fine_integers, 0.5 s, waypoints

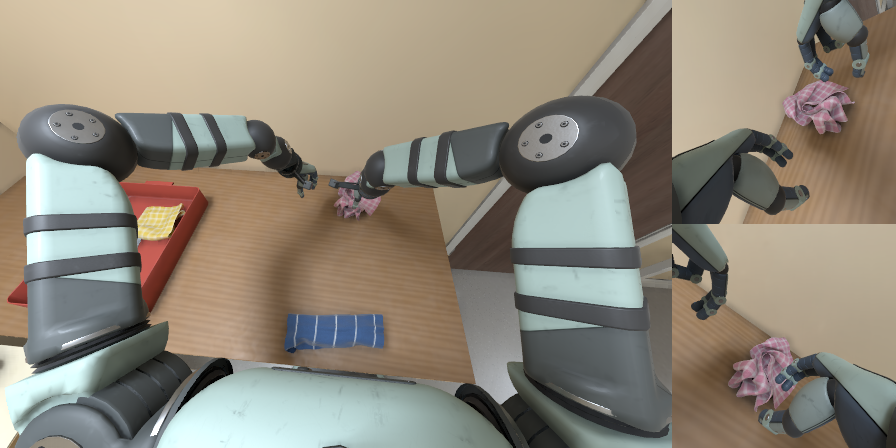R 570 -16 129, -2 21 -98, 98 -18 -6, 34, tips 13 15 105, 20 62 105, 5 63 105, -8 34 55. L 588 136 140, -8 8 -99, -91 41 10, 35, tips 13 -15 104, 20 -63 105, 5 -63 105, -8 -34 55. Base. Head 5 55. Camera 127 7 637, 57 5 -82, 9 -100 0
57023,-1564,12902,-22813,-18913,-1740,3438,1260,1549,10462,1958,6222,10496,508,6272,10505,-812,3392,5530,58806,13604,13993,16853,-26198,-1634,3453,1255,-1548,10435,2004,-6267,10542,539,-6256,10496,-811,-3402,5508,0,0,0,877,9606

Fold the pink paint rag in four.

59357,-11841,11334,-23617,-20623,-70,3465,1295,1532,10440,2027,6308,10567,531,6306,10516,-816,3370,5481,58432,8424,13410,18421,-25422,97,3448,1274,-1556,10437,1987,-6302,10504,505,-6325,10492,-812,-3401,5518,2,2,-1,873,9606
